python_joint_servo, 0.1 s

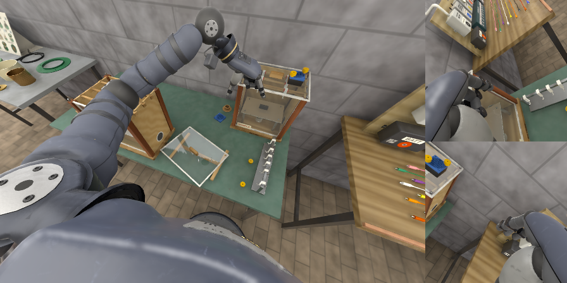R joints -7 125 28 102 111 -65 29, 497 -355 1274, 0 0 -100, 100 0 0, 96, tips 15 -12 123, 21 106 124, 4 106 125, -13 107 122, -28 104 102. L joints 72 35 -52 98 90 -77 -25, 537 63 1101, 11 -9 -99, -17 98 -10, 72, tips 15 12 123, 16 -105 124, 6 -44 74, -10 -40 66, -22 -39 60. Torso joints 719. Base. Head 21 56. Camera 116 25 1418, 52 20 -83, 36 -93 0
right.servo_j([-0.121, 2.178, 0.484, 1.789, 1.940, -1.138, 0.502])
right.gripper.move(0.096)
right.move_thumb(0.015, -0.012, 0.123)
right.move_index(0.021, 0.106, 0.124)
right.move_middle(0.004, 0.106, 0.125)
right.move_ring(-0.013, 0.107, 0.122)
right.move_little(-0.028, 0.104, 0.102)
left.servo_j([1.249, 0.606, -0.913, 1.715, 1.577, -1.339, -0.429])
left.gripper.move(0.072)
left.move_thumb(0.015, 0.012, 0.123)
left.move_index(0.016, -0.105, 0.124)
left.move_middle(0.006, -0.044, 0.074)
left.move_ring(-0.010, -0.040, 0.066)
left.move_little(-0.022, -0.039, 0.060)
torso.move(0.719)
base.move(0.000, 0.000, 0.000)
head.move(0.365, 0.985)

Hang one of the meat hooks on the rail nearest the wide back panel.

right.servo_j([-0.120, 2.177, 0.484, 1.789, 1.940, -1.139, 0.502])
left.servo_j([1.301, 0.461, -0.954, 1.675, 1.565, -1.369, -0.363])
left.gripper.move(0.071)
left.move_little(-0.021, -0.039, 0.059)
head.move(0.363, 0.984)
